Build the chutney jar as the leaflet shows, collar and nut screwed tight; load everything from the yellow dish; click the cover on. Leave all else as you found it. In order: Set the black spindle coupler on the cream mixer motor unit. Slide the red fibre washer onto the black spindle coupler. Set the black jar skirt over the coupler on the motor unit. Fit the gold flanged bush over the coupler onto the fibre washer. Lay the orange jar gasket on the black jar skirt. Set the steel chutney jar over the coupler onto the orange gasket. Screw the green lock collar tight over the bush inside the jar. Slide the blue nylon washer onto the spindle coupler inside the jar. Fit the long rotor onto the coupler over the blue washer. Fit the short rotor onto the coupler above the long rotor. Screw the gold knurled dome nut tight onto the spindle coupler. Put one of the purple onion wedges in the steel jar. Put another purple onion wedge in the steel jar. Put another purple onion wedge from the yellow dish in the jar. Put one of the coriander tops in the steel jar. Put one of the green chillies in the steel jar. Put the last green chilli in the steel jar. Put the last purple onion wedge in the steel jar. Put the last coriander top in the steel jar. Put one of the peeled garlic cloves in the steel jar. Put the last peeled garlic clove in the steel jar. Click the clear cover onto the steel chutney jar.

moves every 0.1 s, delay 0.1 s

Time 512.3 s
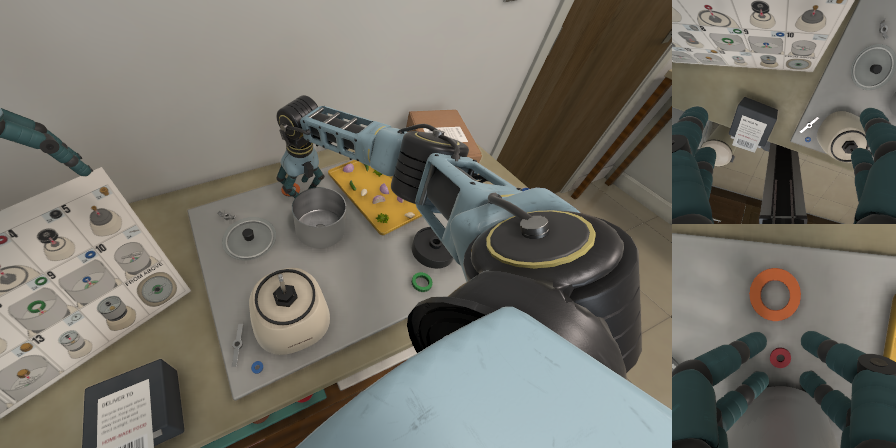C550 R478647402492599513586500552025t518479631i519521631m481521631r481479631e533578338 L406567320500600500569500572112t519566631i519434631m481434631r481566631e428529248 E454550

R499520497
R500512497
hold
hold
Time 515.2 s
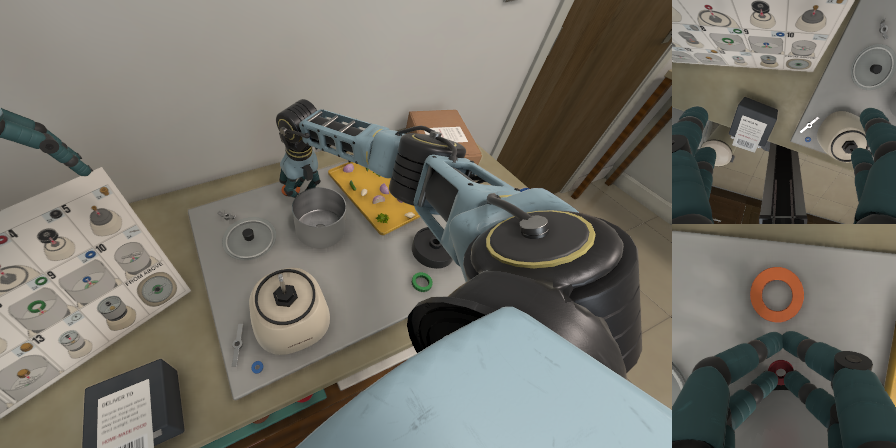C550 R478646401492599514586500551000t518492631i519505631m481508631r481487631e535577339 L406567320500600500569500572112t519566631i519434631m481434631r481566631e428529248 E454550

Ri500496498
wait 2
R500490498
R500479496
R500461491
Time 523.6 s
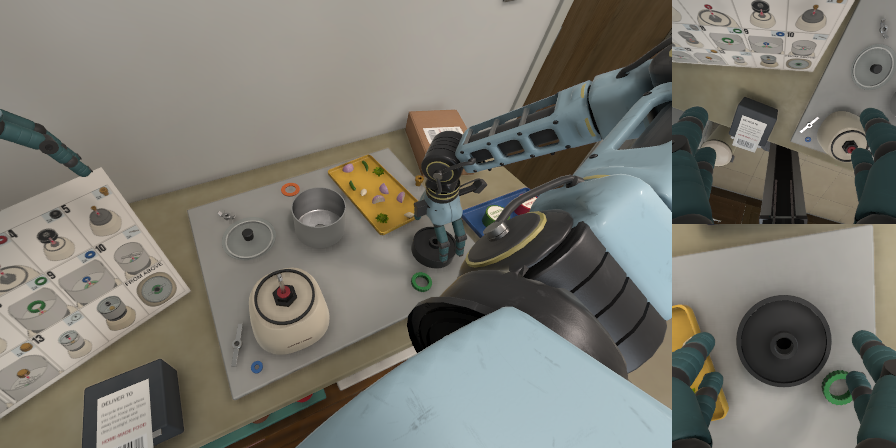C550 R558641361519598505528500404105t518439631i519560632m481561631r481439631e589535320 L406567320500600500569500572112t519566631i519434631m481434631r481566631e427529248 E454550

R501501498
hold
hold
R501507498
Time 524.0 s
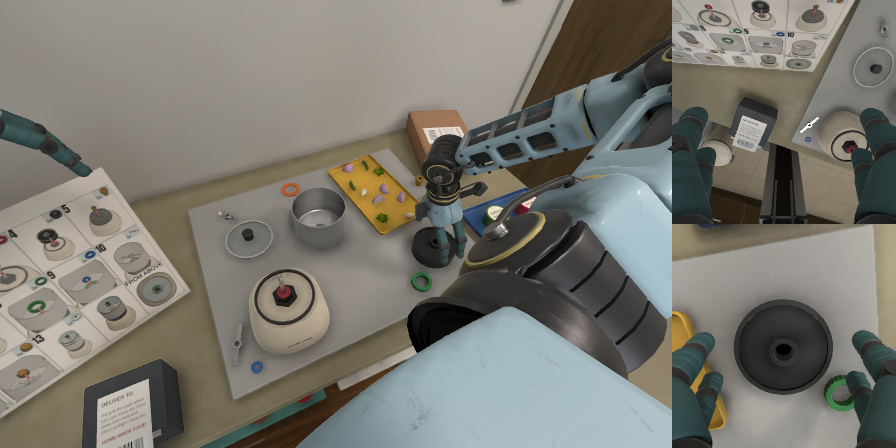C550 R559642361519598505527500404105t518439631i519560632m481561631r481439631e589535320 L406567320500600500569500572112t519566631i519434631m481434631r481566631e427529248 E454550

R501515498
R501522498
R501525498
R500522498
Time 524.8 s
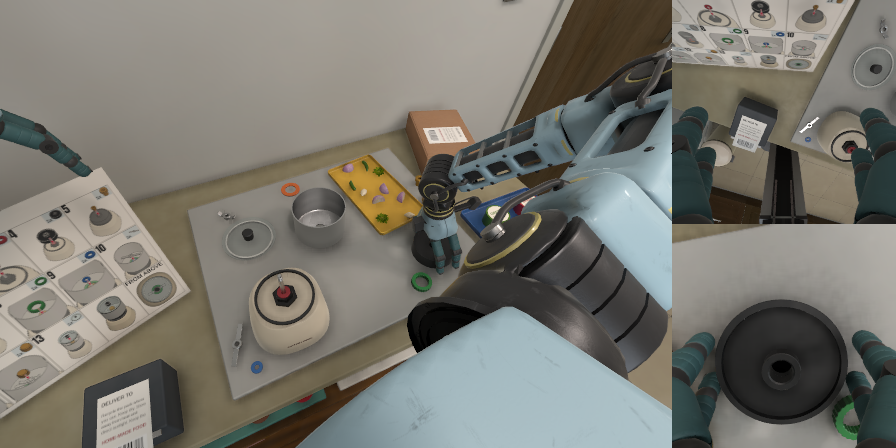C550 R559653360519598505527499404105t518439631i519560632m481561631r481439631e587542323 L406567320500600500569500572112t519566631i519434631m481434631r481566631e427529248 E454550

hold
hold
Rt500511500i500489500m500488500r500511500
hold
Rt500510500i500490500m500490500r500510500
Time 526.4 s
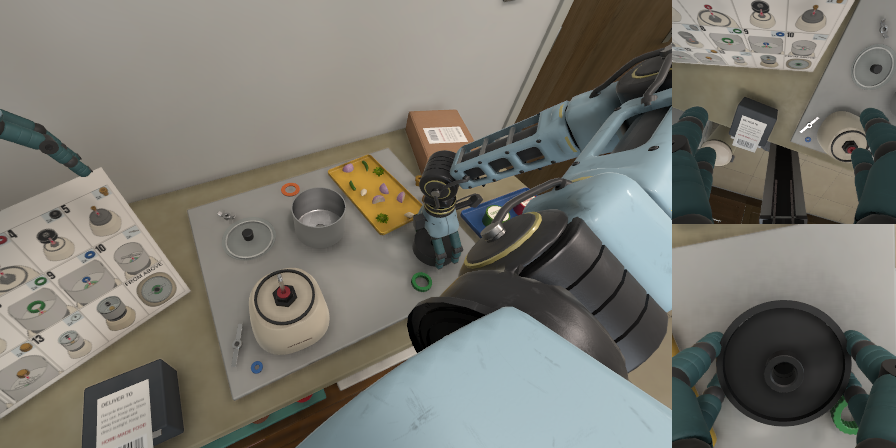C550 R559649360519598505527500404087t518448632i519552632m481552632r481448632e588539322 L406567320500600500569500572112t519566631i519434631m481434631r481566631e427529248 E454550

R500484498
hold
R500495499
hold
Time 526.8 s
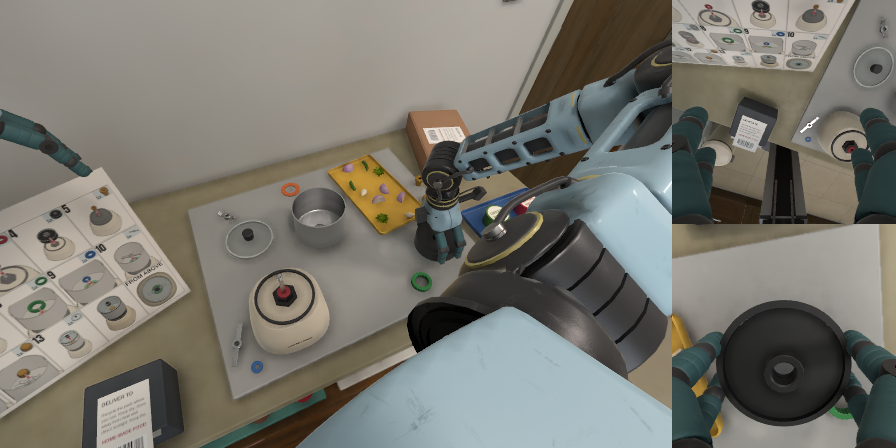C550 R559645360519598505527500404087t518448632i519552632m481552632r481448632e588536321 L406567320500600500569500572112t519566631i519434631m481434631r481566631e427529248 E454550

hold
hold
R494492498e501503499
R486485498e502502498
R468478497
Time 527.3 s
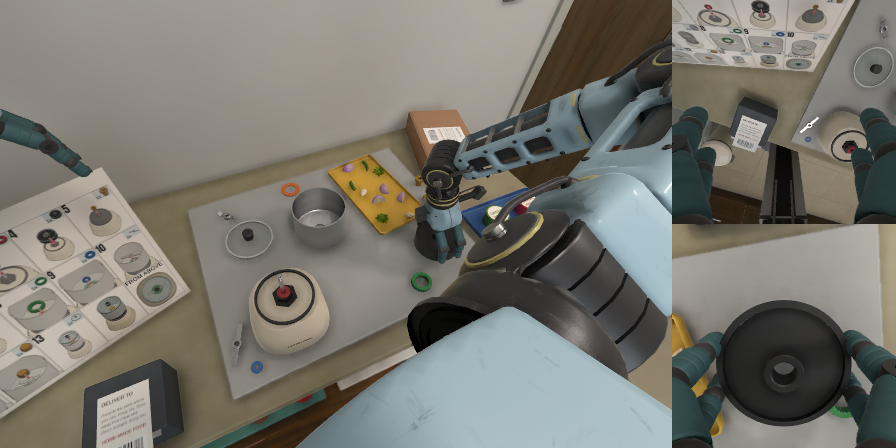C550 R558644360519598505527500404087t518448632i519552632m481552632r481448632e589536320 L406567320500600500569500572112t519566631i519434631m481434631r481566631e428529248 E454550

R452474496
R436471494
R427468492
R422466487500500501500
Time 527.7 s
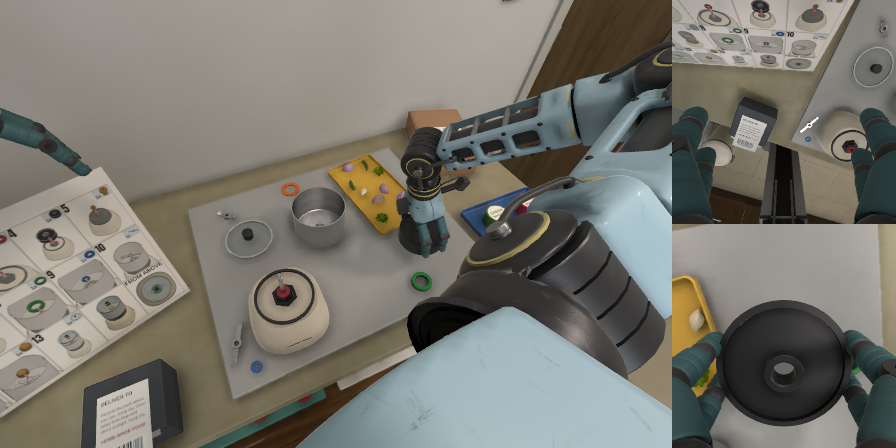C550 R543636359519598505527500404087t519448632i519552632m481552632r481448632e587541324 L406566320500600500569500572112t519566631i519434631m481434631r481566631e428529249 E454550

R421465482
R422464475
R424464469
R428464462e452547525
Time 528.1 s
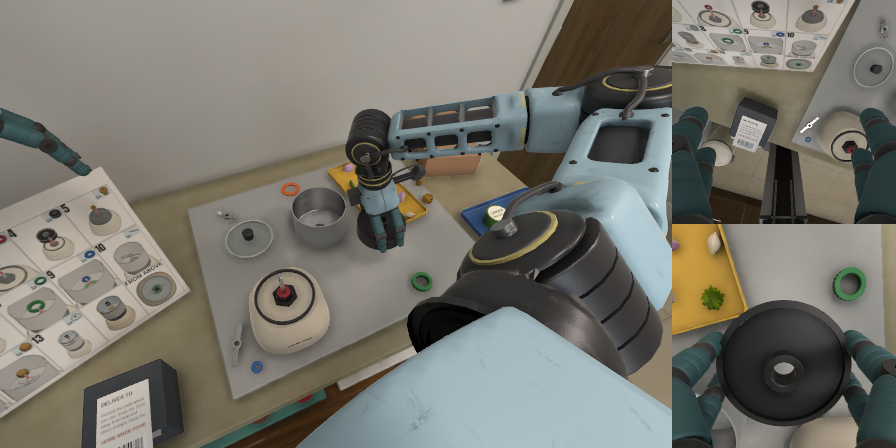C550 R519625354519598505528500404087t519448632i519552632m481552632r481448632e578555331 L406567320500600500569500572112t519566631i519434631m481434631r481566631e428529248 E454550

R431464456e444541524
R435465449e438535521
R438466444500500501500e433521520
R441473440e431507518
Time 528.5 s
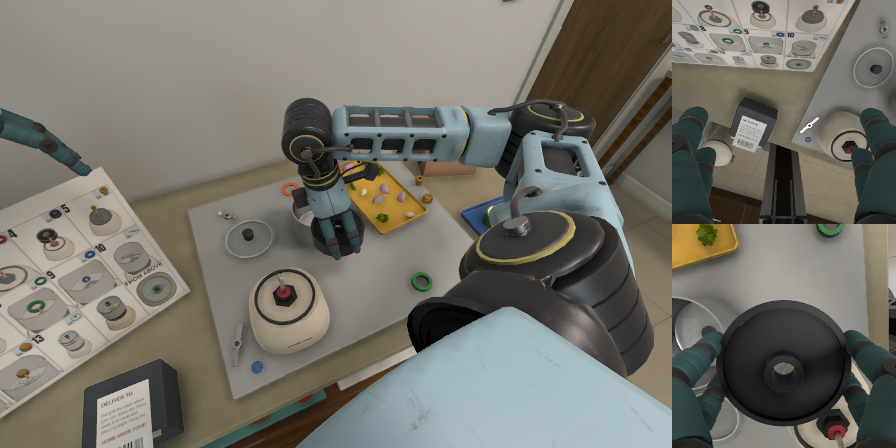C550 R497615341519598505527500404087t519448632i519552632m481552632r481448632e561567338 L406567320500600500569500573112t519566631i519434631m481434631r481566631e428529248 E454550

R445483439e433494516
R457503449e446490511
R471521462e462495505
R484529478499500500500e480501501
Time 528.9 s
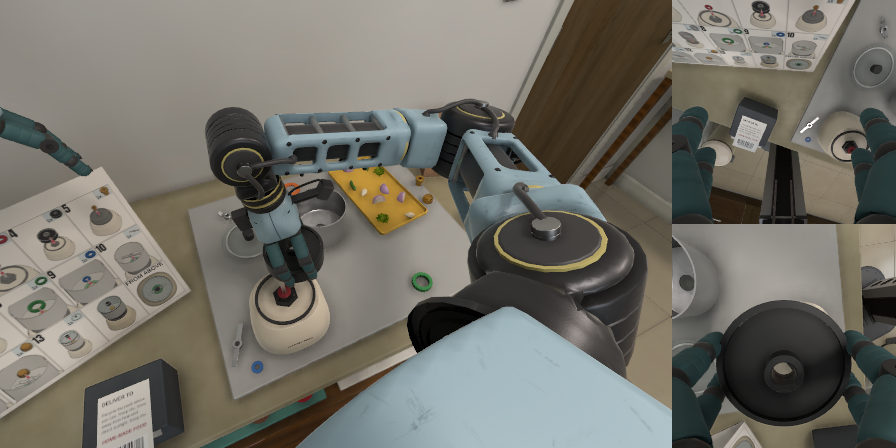C550 R481611324518598506528500404087t519448632i519552632m481552632r481448632e543566343 L406567320500600500569500573112t519566631i519434631m481434631r481566631e428529248 E454550

R493527489
R498518495
hold
hold
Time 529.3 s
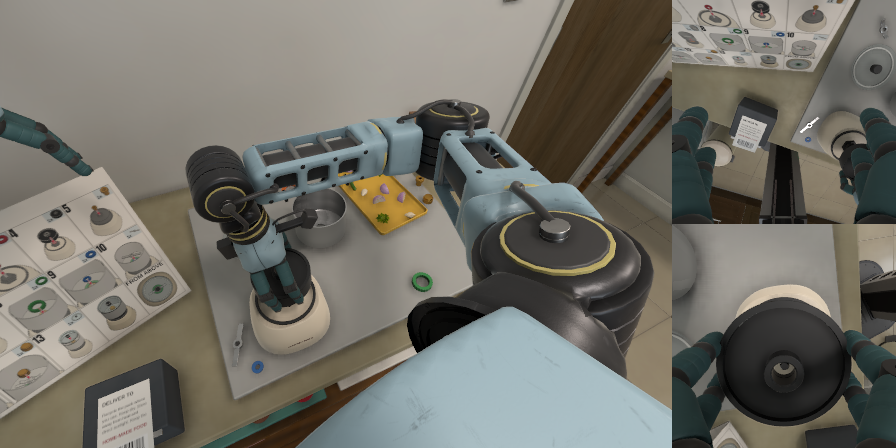C550 R478619320518598505527500404087t519448632i519552632m481552632r481448632e541567342 L406567320500600500569500572112t519566631i519434631m481434631r481566631e428529248 E454550

hold
hold
hold
R500508498
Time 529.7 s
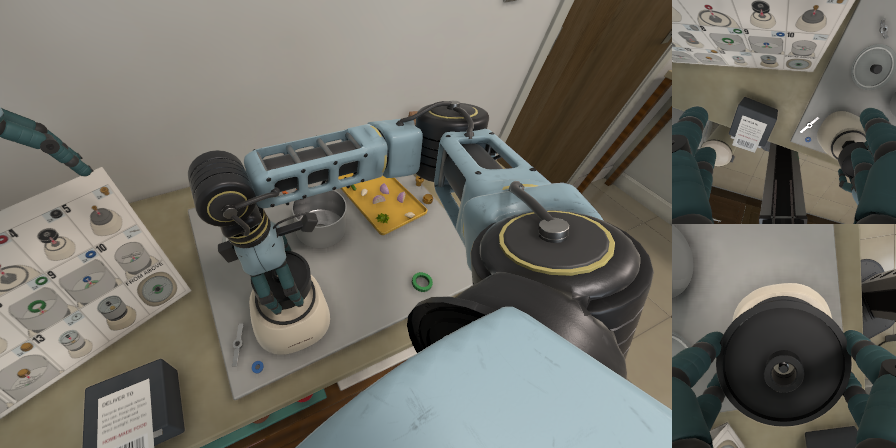C550 R479619320518598505527499404087t519448632i519552632m481552632r481448632e541567342 L406567320500600500569500573112t519566631i519434631m481434631r481566631e428529248 E454550

R500517498
R499526498
R499530499
R500527498
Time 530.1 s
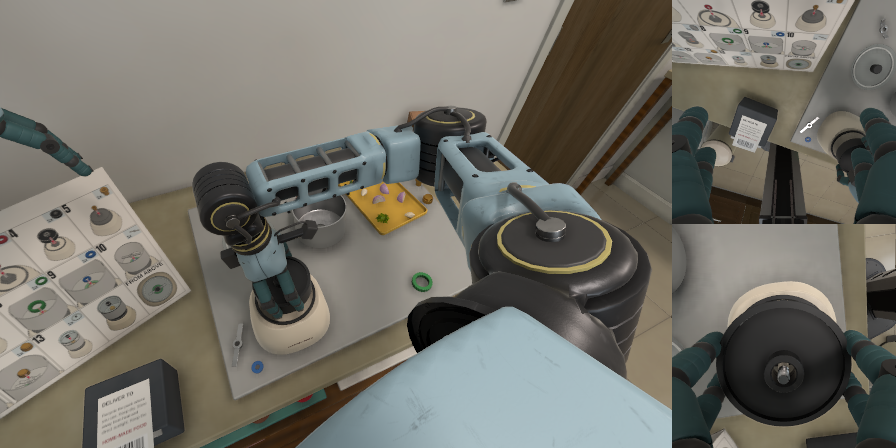C550 R478626320518598504527499404087t519448632i519552632m481552632r481448632e541570341 L406567320500600500569500572112t519566631i519434631m481434631r481566631e428529248 E454550

R500521498
R500512498
R500506498t500508501i500487501m500485501r500514501
Rt500503501i500496501m500495501r500505501
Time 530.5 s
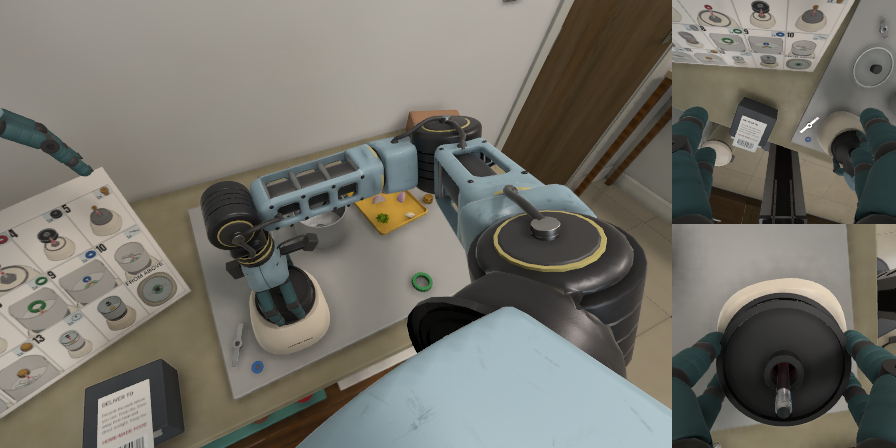C550 R478632320518598504527499404087t519448632i519552632m481552632r481448632e541572341 L406567320500600500569500572112t519566631i519434631m481434631r481566631e428529248 E454550

Rt500499500i500501500m500501500r500499500
Rt500497500i500503500m500503500r500497500
Rt500496500i500504500m500504500r500496500
hold
Ri500501500
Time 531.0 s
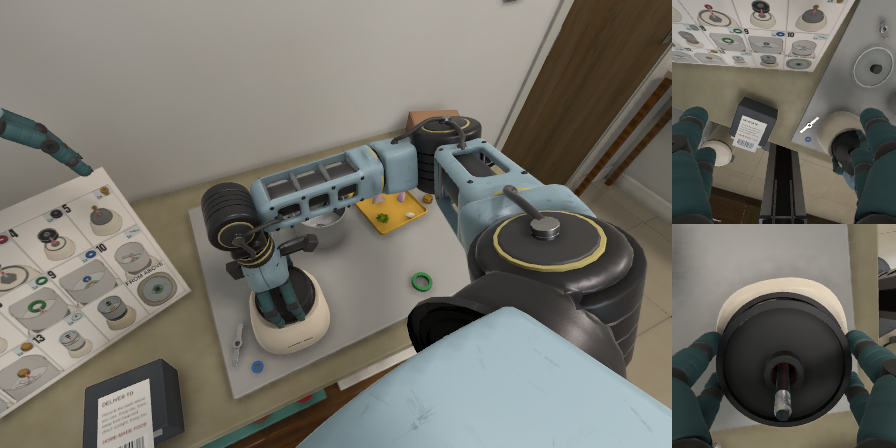C550 R478632320518598505527499404096t519444632i519556632m481556632r481444632e541572341 L406567320500600500569500573112t519566631i519434631m481434631r481566631e428529248 E454550

Ri500499500
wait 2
R500490499
R502481501t500504500i500497499m500495500r500503499
R508472510501498500500t500510500i500491499m500489500r500509499
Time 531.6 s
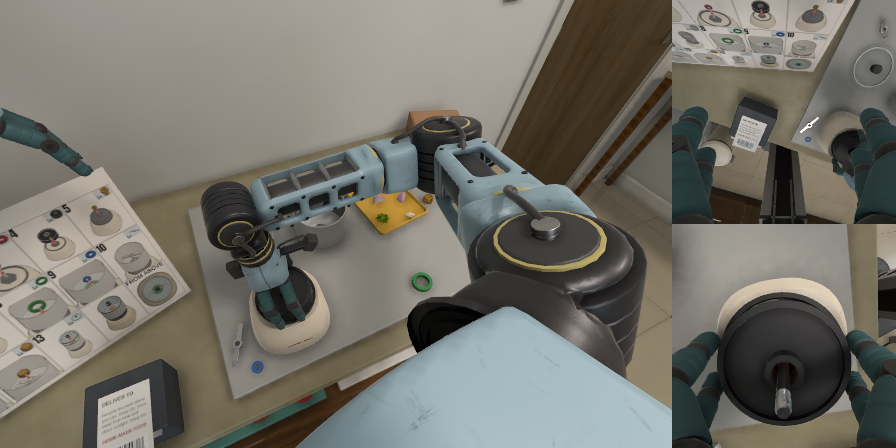C550 R478630320518598505527499404095t519444632i519555632m481556632r481443632e541571341 L406567320500600500569500572112t519566631i519434631m481434631r481566631e428529248 E454550

R518469522502495499500t500510499i500491499r500510499
R530475539503491499500t500510500i500490500m500503500r500506500
R541485554503488498500t500511500i500489500r500496500
R548496564504486498500t500512500i500489500
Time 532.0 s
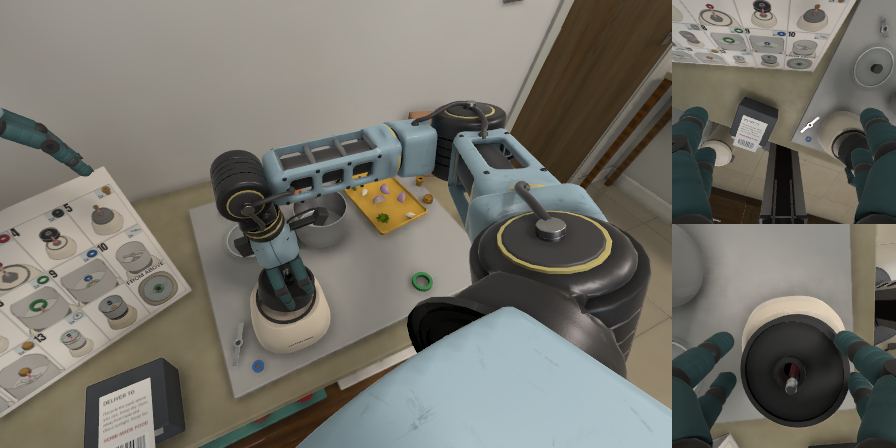C550 R486622330518598508535501406070t519457631i519543631m481564629r481450631e551565343 L406567320500600500569500573112t519566631i519434631m481434631r481566631e428529249 E454550

R551503568504486497500t500511500i500489500m500494503
R551506566505486497500t500512500i500489500m500497501
R552506564505485497500t500507500i500488500
R552506563505485496500t500506500i500495500r500499500
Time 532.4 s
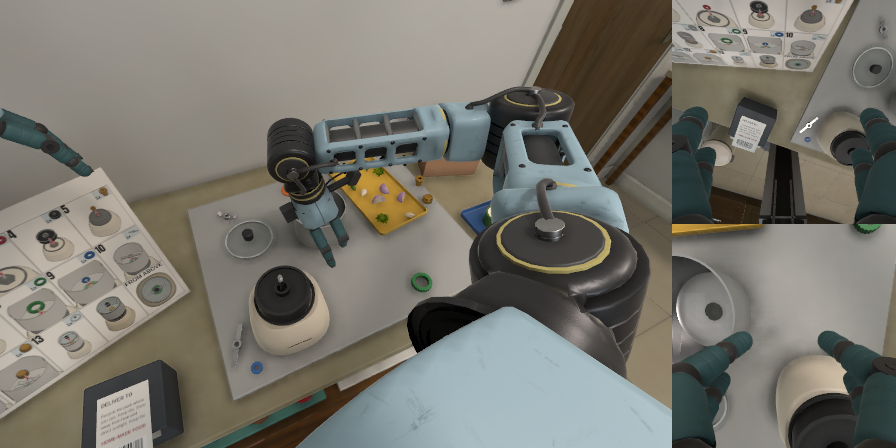C550 R500623350519597514549503413043t519471631i519530632m481559631r481446631e566560338 L406567320500600500569500572112t519566631i519434631m481434631r481566631e428529248 E454550

R554507563505485496500t500504500i500495500
R555508564505485496500t500507498i500491498m500489502r500510501
R555508564504486496500t500501500i500497500m500495500r500504500
R555508563504486496500m500489500r500511500
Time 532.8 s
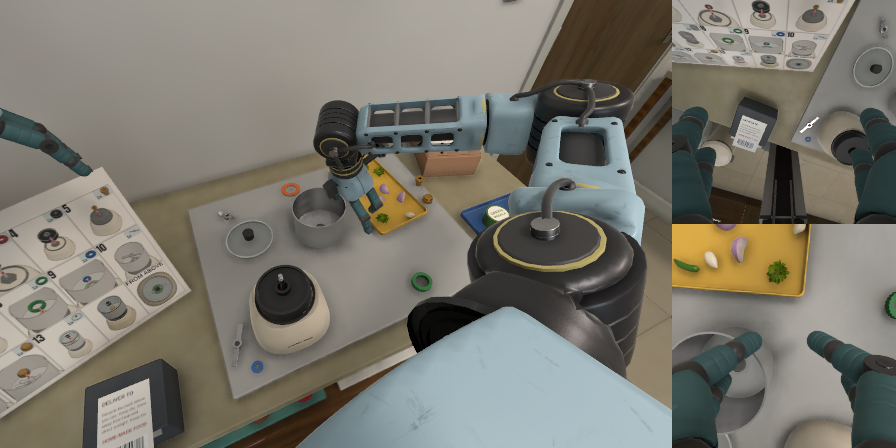C550 R517626371519596521562504422030t519477631i519523631m481553632r481450632e576555333 L406567320500600500569500572112t519566631i519434631m481434631r481566631e428529248 E454550

R556507562505486495500i500502500m500491499r500509499
R557507561505485495500t500499500m500490499r500510499
R557507561505485495500m500489500r500511500
R558507561505485495500m500488500r500512500
